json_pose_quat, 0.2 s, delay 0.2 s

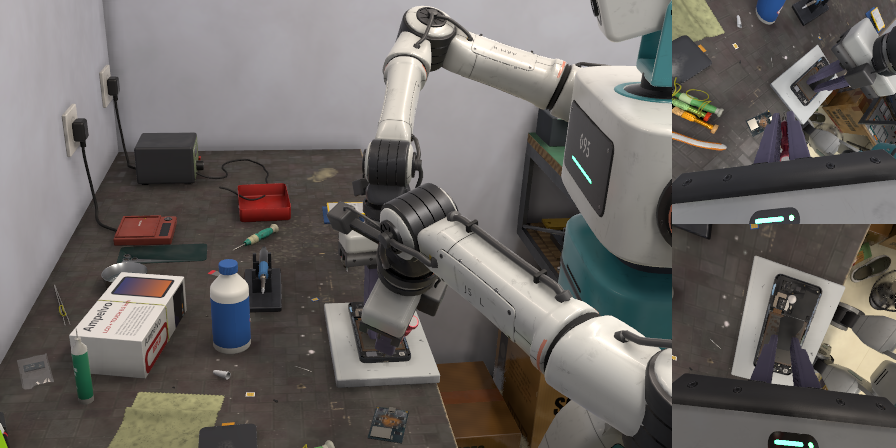R 397 -31 35, 0 0 -100, -96 -28 0, 23. L 395 144 127, 7 -54 -84, -39 -79 47, 11. Base. Camera 432 973 646, 3 -91 -41, -100 -4 1
{"right": {"position": [0.397, -0.031, 0.035], "rotation": [0.001, 0.801, -0.598, -0.002], "gripper": 0.023}, "left": {"position": [0.395, 0.144, 0.127], "rotation": [0.267, 0.942, -0.181, 0.088], "gripper": 0.011}, "base": [0.000, 0.000, 0.000]}

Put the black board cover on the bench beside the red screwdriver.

{"right": {"position": [0.397, -0.031, 0.042], "rotation": [0.000, 0.801, -0.598, -0.002], "gripper": 0.019}, "left": {"gripper": 0.000}}
